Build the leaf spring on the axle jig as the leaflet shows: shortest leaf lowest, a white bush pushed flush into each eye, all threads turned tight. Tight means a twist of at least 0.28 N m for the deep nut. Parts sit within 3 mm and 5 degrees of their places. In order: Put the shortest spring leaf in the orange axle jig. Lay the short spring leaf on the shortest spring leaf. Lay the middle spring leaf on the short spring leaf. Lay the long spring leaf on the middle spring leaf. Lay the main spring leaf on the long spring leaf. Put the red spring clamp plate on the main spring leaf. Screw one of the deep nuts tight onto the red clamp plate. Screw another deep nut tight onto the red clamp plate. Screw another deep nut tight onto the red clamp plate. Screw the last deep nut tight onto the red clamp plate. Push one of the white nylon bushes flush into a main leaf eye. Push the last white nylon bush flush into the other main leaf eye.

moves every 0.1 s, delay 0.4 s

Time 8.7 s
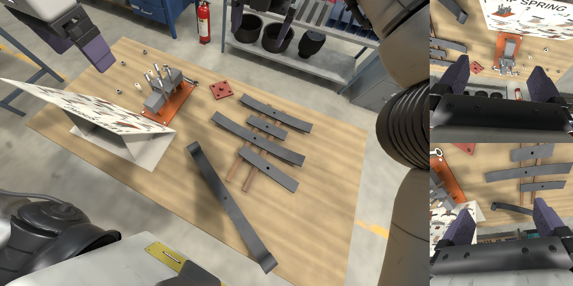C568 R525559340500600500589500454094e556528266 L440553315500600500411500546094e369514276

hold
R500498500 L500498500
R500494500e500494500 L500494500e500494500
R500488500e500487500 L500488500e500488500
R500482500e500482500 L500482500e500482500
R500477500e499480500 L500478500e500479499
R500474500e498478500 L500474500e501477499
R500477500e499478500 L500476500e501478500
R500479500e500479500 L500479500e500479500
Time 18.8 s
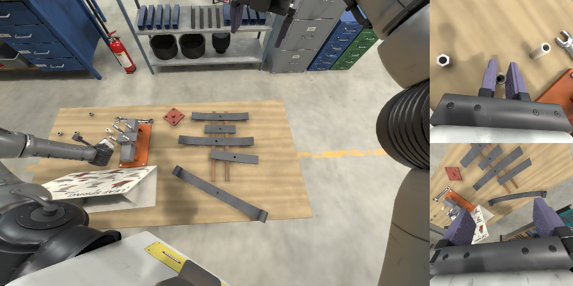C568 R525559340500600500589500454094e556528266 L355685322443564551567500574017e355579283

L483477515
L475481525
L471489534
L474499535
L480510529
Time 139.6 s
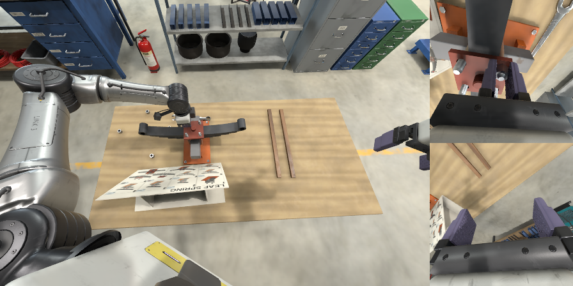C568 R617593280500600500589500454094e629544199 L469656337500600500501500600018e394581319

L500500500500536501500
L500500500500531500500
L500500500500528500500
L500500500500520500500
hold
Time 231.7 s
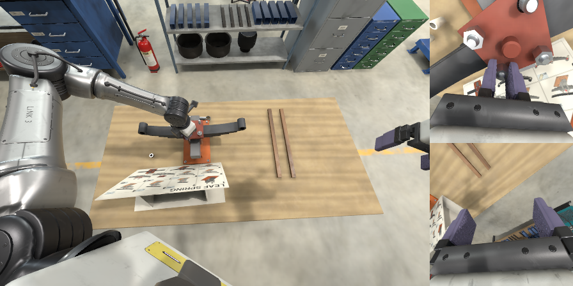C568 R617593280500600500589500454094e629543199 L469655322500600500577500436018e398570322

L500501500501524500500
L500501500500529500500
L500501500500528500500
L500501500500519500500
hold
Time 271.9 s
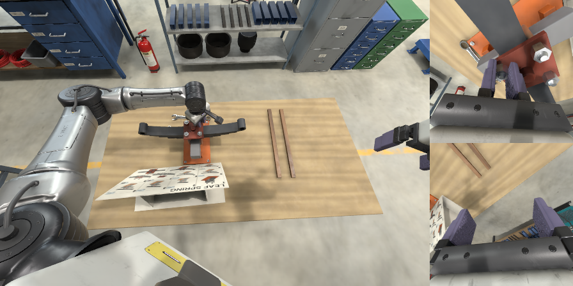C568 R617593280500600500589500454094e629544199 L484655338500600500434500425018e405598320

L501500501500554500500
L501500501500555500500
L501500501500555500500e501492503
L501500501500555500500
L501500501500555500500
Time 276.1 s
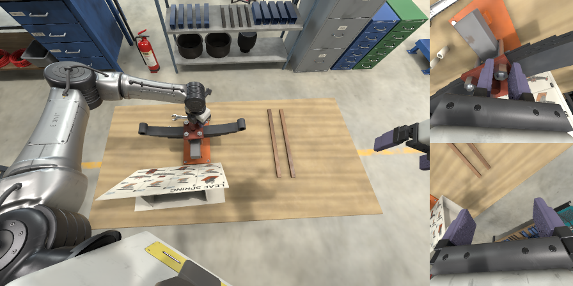C568 R617593280500600500589500454094e629544199 L484656338500600500586500449026e407583324

L500501500500445500500
L500500500500446500500e500504499
L500500500500445500500
L500500500500445500500
L500500500500445500500
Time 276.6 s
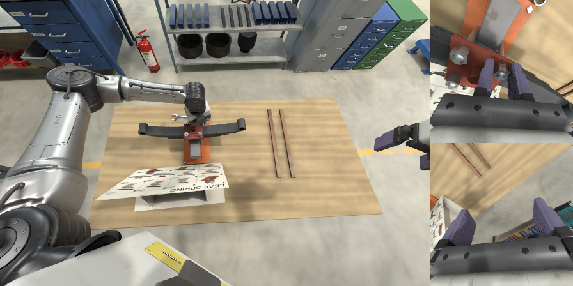C568 R617593280500600500589500454094e629544199 L484656338500600500584500554026e406586323

L500500500500445500500e500504499
L500500500500445500500
L500500500500445500500
L500500500500446500500
L500500500500446500500e499503499
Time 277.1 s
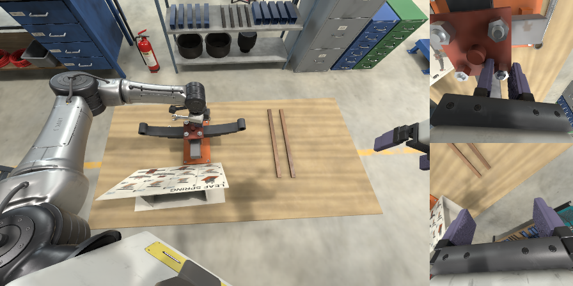C568 R617593280500600500589500454094e629544199 L484656338500600500509500600026e406589323

L500500500500445500500
L500500500500445500500
L500500500500445499500
L500500500500445499500
L500500500500445500500e499505498
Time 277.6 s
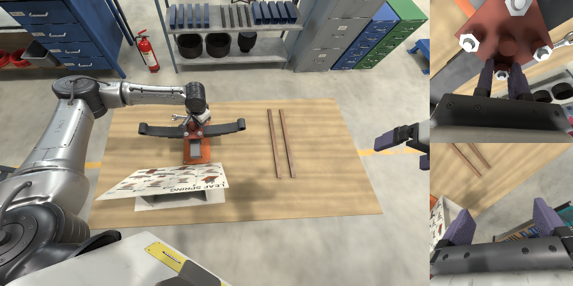C568 R617593280500600500589500454094e629544199 L484655338500600500415499553026e406592322

L500500500500445500500
L500500500500445500500
L500501500500457500500
L500501500500479500500
L500500500500494500500
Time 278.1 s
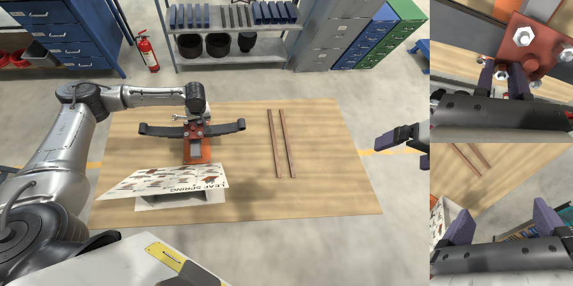C568 R617593280500600500589500454094e629544199 L484656338500600500406500466026e405595320

hold
L500500500
L500500500500501500474
hold
hold
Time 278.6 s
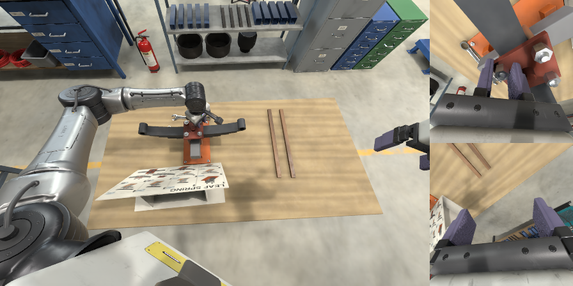C568 R617593280500600500589500454094e629544199 L484656338500600500434500425026e405598319

hold
hold
hold
L500500501500511500500
L500500501500531500500e501493503
L500500501500546500500
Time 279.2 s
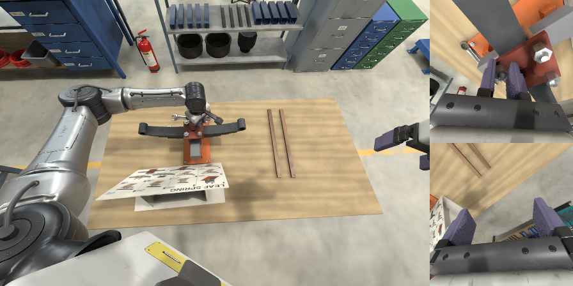C568 R617593280500600500589500454094e629544199 L484656338500600500433500426019e405598319

L500500501500551500500
L501500501500552500500
L501500501500552500500e501491503
L501500501500552500500
L501500501500552500500
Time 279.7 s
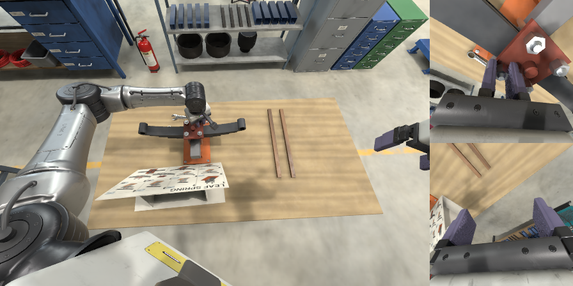C568 R617593280500600500589500454094e629544199 L484656338500600500410500456018e405596320

L501500501500552500500
L501500501500552500500
L501500501500552500500e502492503
L501500501500552500500
L501500500500552500500
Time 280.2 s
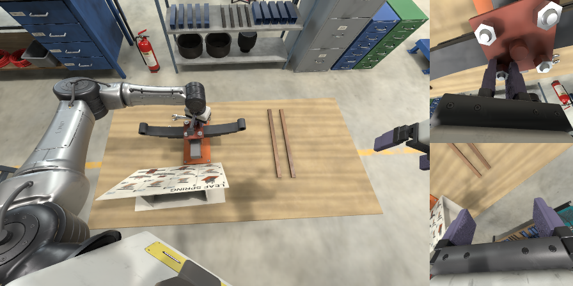C568 R617593280500600500589500454094e629544199 L484656338500600500412500548018e405592321

L501500500500552500500
L501500500500551500500
L501500500500552500500e501493502
L501500500500552500500
L501500500500552500500
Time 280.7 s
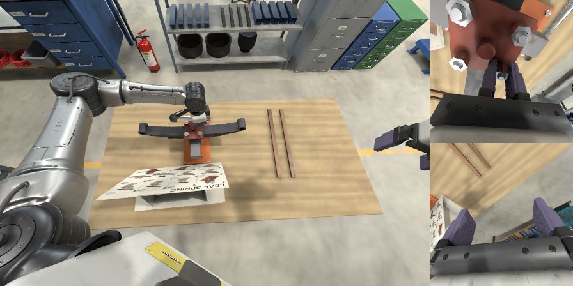C568 R617593280500600500589500454094e629544199 L483656338500600500488500599018e406589322

L501500500500546500500
L501500500500537500500e502494502
L501500500500531500500
L501500500500530500500
L501500500500523500500
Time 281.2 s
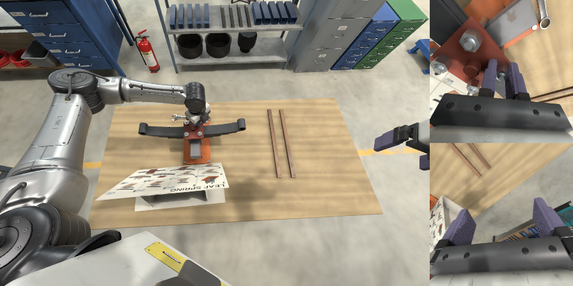C568 R617593280500600500589500454094e629544199 L483656338500600500574500568018e407587323

L501500500500512500500
hold
hold
L501500500500512500500
L501500500500524500500
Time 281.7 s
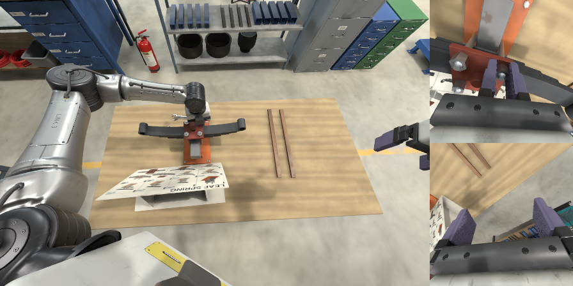C568 R617593280500600500589500454094e629544199 L484656338500600500598500518018e407585324

L501500500500529500500
L501500500500527500500
L501500500500518500500
hold
hold
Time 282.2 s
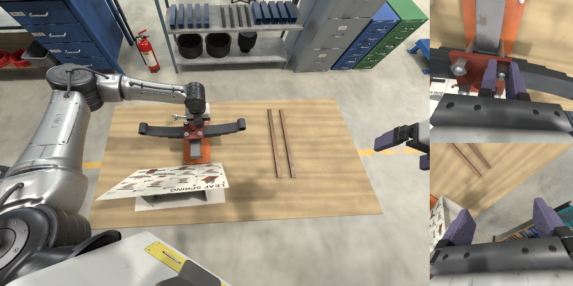C568 R617593280500600500589500454094e629544199 L484656338500600500600500494018e407584324

hold
L501500500500511500500
L501500500500519500500e500495501
L501500500500523500500
L501500500500522500500
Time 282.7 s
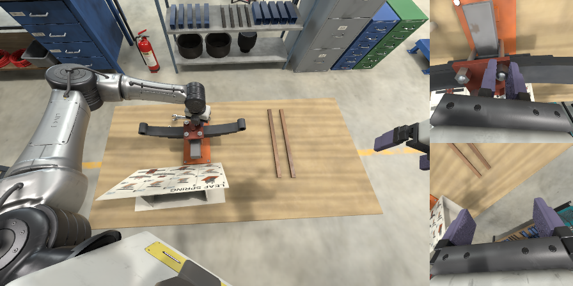C568 R617593280500600500589500454094e629544199 L484656338500600500597500475018e407584324

L500500499500515500500
hold
hold
L501500500500501500510
L501500500500501500507
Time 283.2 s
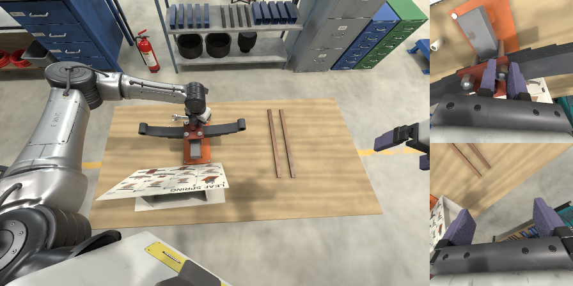C568 R617593280500600500589500454094e629544199 L484656338500600500587500450020e408583324

hold
hold
hold
L500500500
L499498500
L499490500
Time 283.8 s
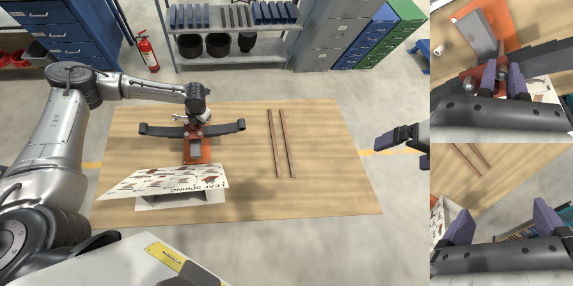C568 R617593280500600500589500454094e629544199 L484656338500600500584500446022e408583324

L500481500500499500500
L500472500500491500500
L499466500499482500500
L497460499499471500500
L495457496500463500500e492479499
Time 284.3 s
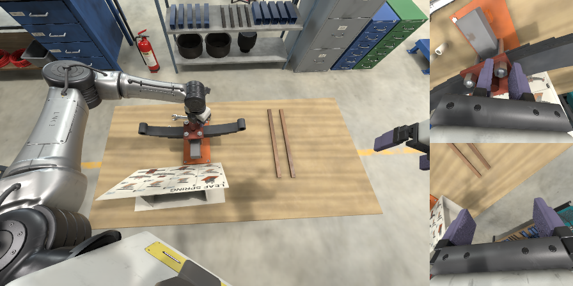C568 R617593280500600500589500454094e629544199 L484653338500600500584500445027e407582324

L491458490500459500500
L488464483500459500500
L498478474499459500500
L511495469499459501500
L514518476499459501500
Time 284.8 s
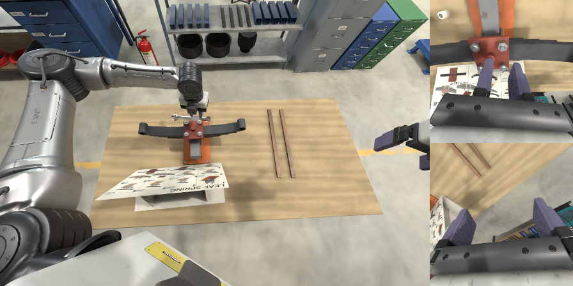C568 R617593280500600500589500454094e629544199 L482633337500600501599500489027e403574324

L508537486500459500500
L502546493500459500500e506523500
L501546496500462500500e506520500
L501540499500475500500
L500534500
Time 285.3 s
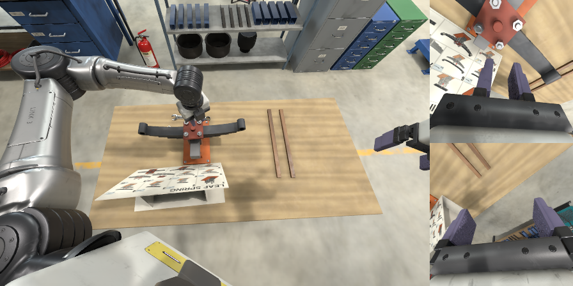C568 R617593280500600500589500454094e629544199 L484631325500600500580500560027e402573324

L500527500
L500520500
L500510500
hold
hold
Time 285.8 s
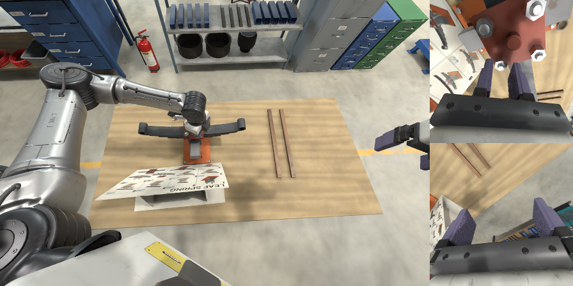C568 R617593280500600500589500454094e629544199 L484652323500600500546500589027e405583324

L500500500500500500473
hold
hold
hold
hold
hold
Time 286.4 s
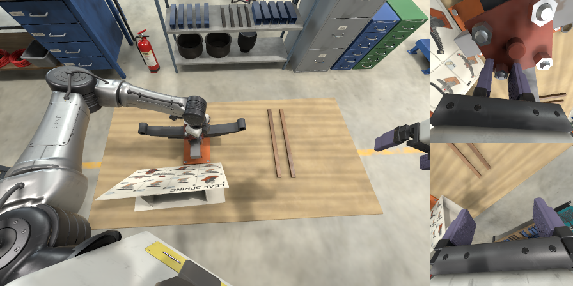C568 R617593280500600500589500454094e629544199 L484656323500600500546500589022e406586323

L500499500500501500500
L500499500500508500500
L500499500500516500500
L500499500500521500500
L500499500500521500500
L500499500500515500500
hold
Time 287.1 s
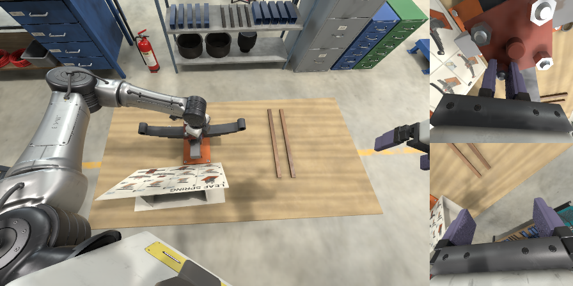C568 R617593280500600500589500454094e629544199 L484656323500600500550500587018e406586323

hold
hold
hold
hold
hold
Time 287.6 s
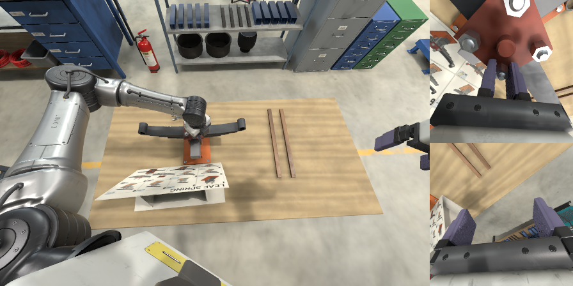C568 R617593280500600500589500454094e629544199 L484656323500600500570500572019e406585324

hold
L500499500500502500510
L500499500500502500508
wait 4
L500494500
L500484500
L499473502
L497463504500501500500e492478501
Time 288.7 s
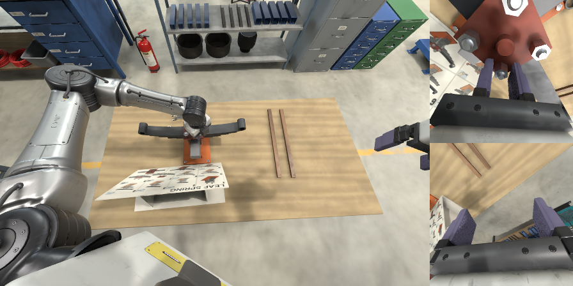C568 R617593280500600500589500454094e629544199 L484655323500600500571500570027e406585324

L489459509500506500500
L479461519500513500500
L471470526499518500500
L467481530499520500500
L473503525500520500500
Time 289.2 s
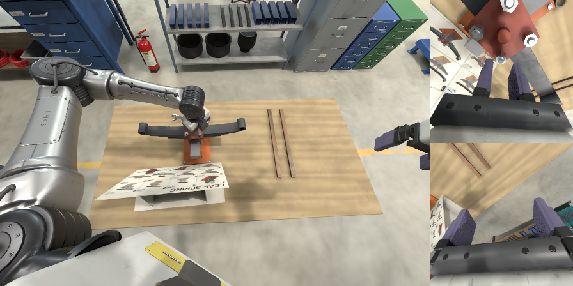C568 R617593280500600500589500454094e629544199 L483642324500600500572500569027e404579324

L485530514501520500500
L495547504500516500500
L500547499500510500500e507515502
L500538499
L500527500
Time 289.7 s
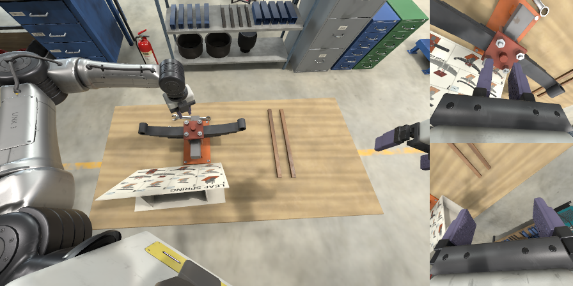C568 R617593280500600500589500454094e629544199 L469634337500600500591500542027e391572319

L500517500
hold
hold
L500500500
hold
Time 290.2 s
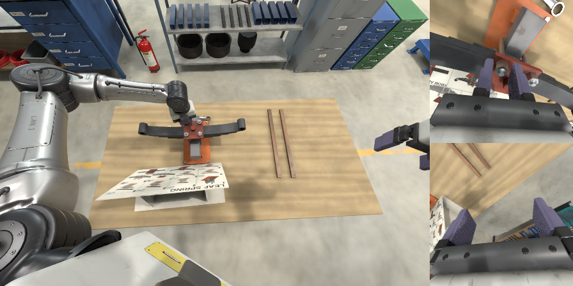C568 R617593280500600500589500454094e629544199 L469655337500600500595500530027e394581319

hold
hold
hold
L500501500
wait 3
L500500500500501500473
hold
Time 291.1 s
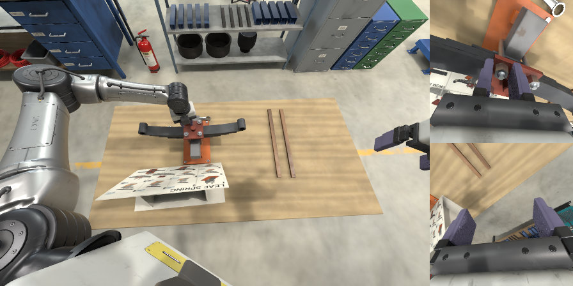C568 R617593280500600500589500454094e629544199 L469656337500600500595500530027e394581319

L500500500500500500500
hold
hold
hold
L500500500500504500500
L500500500500513500500
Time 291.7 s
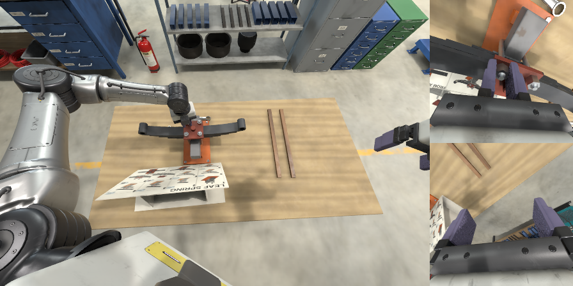C568 R617593280500600500589500454094e629544199 L469656337500600500596500529019e394581319

L500500500500520500500
L500500500500523500500
L500500500500519500500
hold
hold
hold
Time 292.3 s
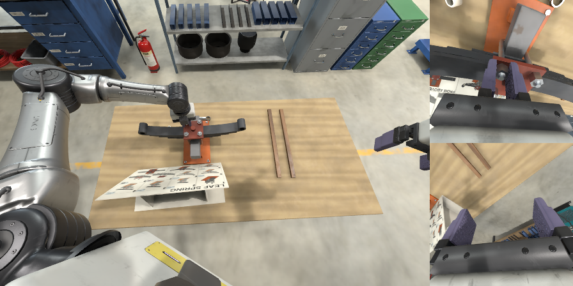C568 R617593280500600500589500454094e629544199 L469656337500600500599500512019e394581319

L500500499500502500510
L500500499500502500508
hold
L500500500
L500493501
L500481501
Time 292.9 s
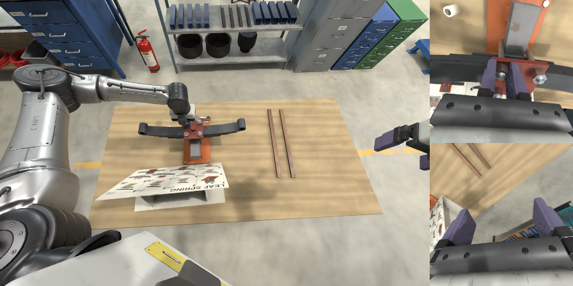C568 R617593280500600500589500454094e629544199 L469656337500600500600500500020e394581319

L496472500499494500500
L491470501496482499500
L486475501492471499500e485489493
L483484501490463500500e484491492
L481493502489459501500e484495491
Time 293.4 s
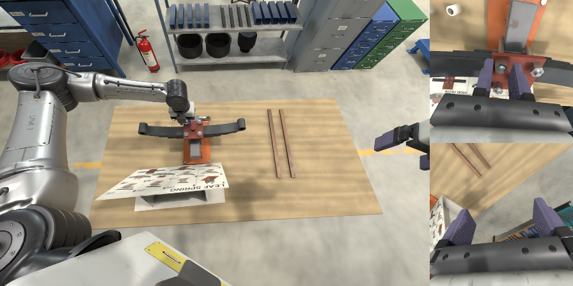C568 R617593280500600500589500454094e629544199 L469651337500600500600500500028e393579319

L480499503488458503500
L480504504487458504500
L482509505487459506500
L484513506487459507500
L487515507486460509500
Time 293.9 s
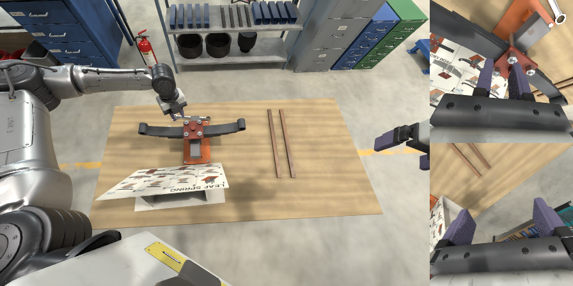C568 R617593280500600500589500454094e629544199 L460642338505599486582504557028e386575315

L488516507485460511500e504505502
L489517506485461512500e505503503
L490518506485461513500
L491518506485462515500
L491518505484463517500
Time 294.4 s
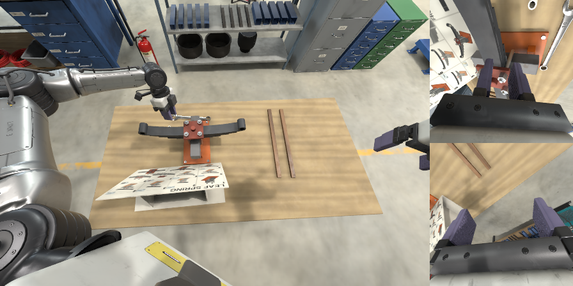C568 R617593280500600500589500454094e629544199 L452647341510594467520531593028e382577313

L491518505484464518500
L491518505483465519500
L491518505483465520500e514510506
L492519504482466521500e517510507
L493519504482468523500
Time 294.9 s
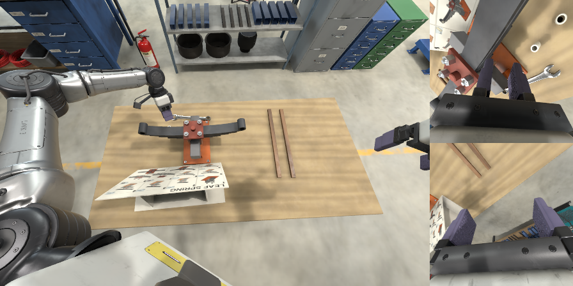C568 R617593280500600500589500454094e629544199 L447657344516585450447550568028e386581315

L493519504482470524500
L493519503482471524500
L494516503485476521500
L495512502489483516500
L497507501493490510500
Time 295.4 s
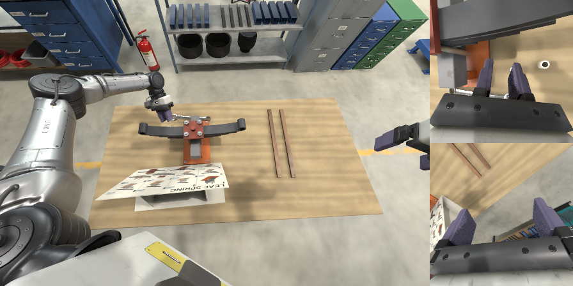C568 R617593280500600500589500454094e629544199 L442666346520573435405532506028e395587318

L499503500497495505500
hold
hold
L500509497500501500505
L501518494
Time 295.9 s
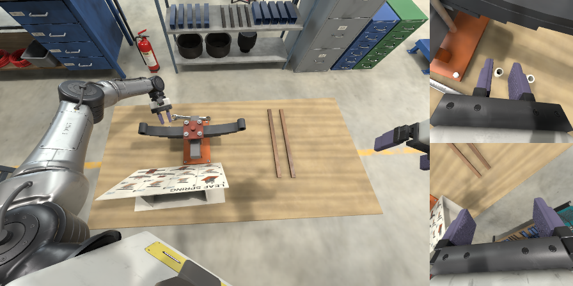C568 R617593280500600500589500454094e629544199 L440673347523564427405500469028e404595320

L502522492
L502520494500500499500
L501517496e509509499
L501513496
L501507498
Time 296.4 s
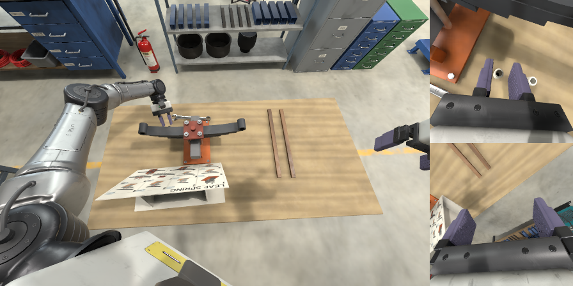C568 R617593280500600500589500454094e629544199 L440679345523564427405500470030e406599319

hold
hold
hold
hold
L500500500500500500468
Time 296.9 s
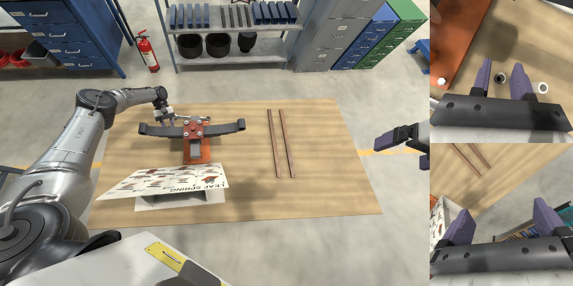C568 R617593280500600500589500454094e629544199 L441685344524564427405500470033e408602319

hold
hold
hold
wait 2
L500497501501502498500
L499490503502506495500
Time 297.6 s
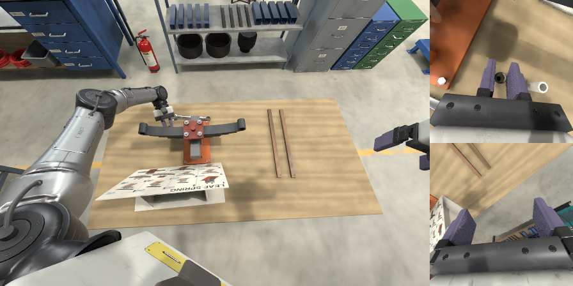C568 R617593280500600500589500454094e629544199 L441685344523564427405500470018e409602319

L497484504505513488500
L495482504508521480500
L493482502509526474500
L492481501510529472500
L492481501510530471500
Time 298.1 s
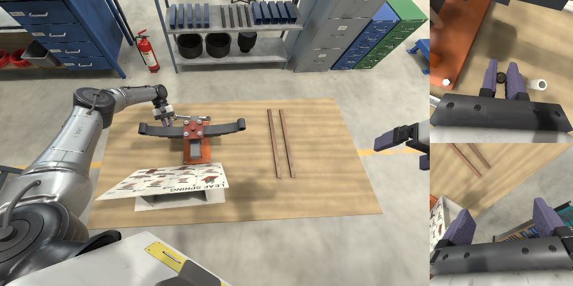C568 R617593280500600500589500454094e629544199 L440682345522565427403506476017e408601319

L492481501510530471500e485486498
L492481501509530472500
L491481501509531472500
L491481501508531472500
L491481500508532472500
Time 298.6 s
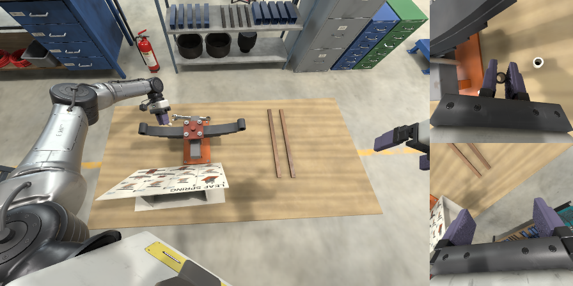C568 R617593280500600500589500454094e629544199 L436671346518568429423555533017e398594318

L491481501508532473500
L491482501507532473500e489490497
L491481501507532473500e489489497
L492481501506532473500e489491495
L492481501506533473500e489492494
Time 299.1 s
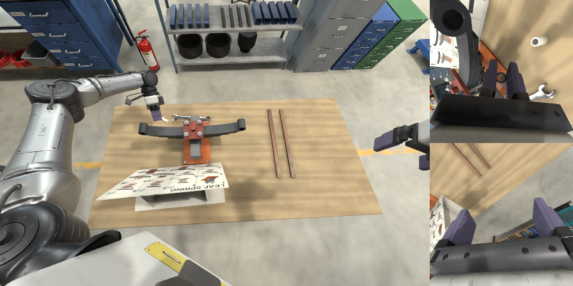C568 R617593280500600500589500454094e629544199 L432662346514571431481571568017e392590316

L491482500506533473500e489491495
L491481501505533473500
L491481501504534474500
L492482501504533475500
L492483500504531476500
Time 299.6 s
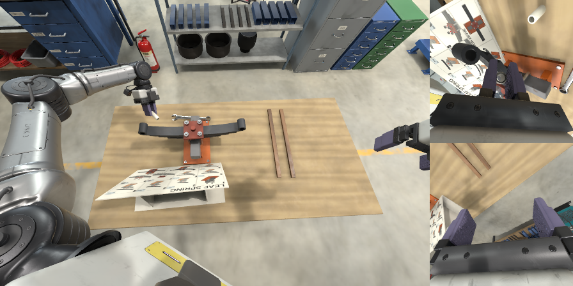C568 R617593280500600500589500454094e629544199 L427652347509574433555552565017e386585314

L493485501503527479500
L495489500502520485500
L497493500501513491500
hold
L500499500500501499500
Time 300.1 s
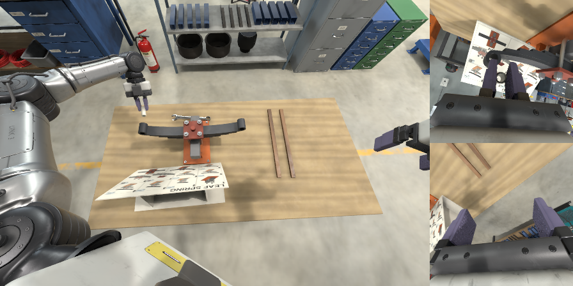C568 R617593280500600500589500454094e629544199 L423642347504576435597512520017e381581311

hold
hold
L500508500
L500516499
L500520498
L500519497
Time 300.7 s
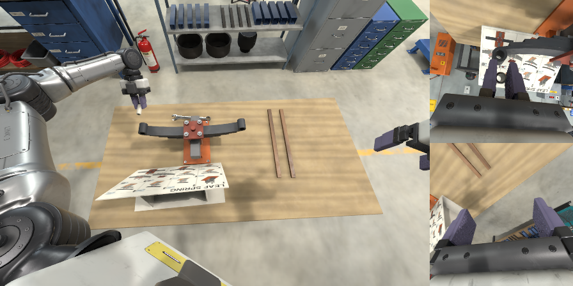C568 R617593280500600500589500454094e629544199 L422640347503577436600500505017e379580310

L500519497
L500518497
L500516497e503501502
L500511497e501500500
L500505498
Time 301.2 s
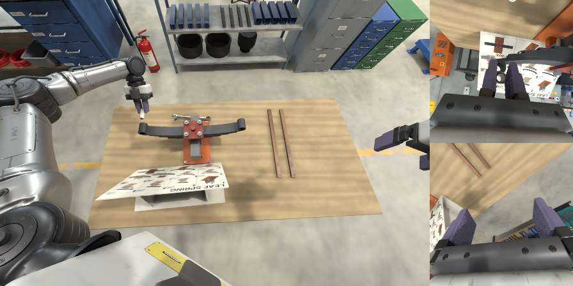C568 R617593280500600500589500454094e629544199 L422649346503576436600500505017e381584311

L500502498
hold
hold
hold
L500500499
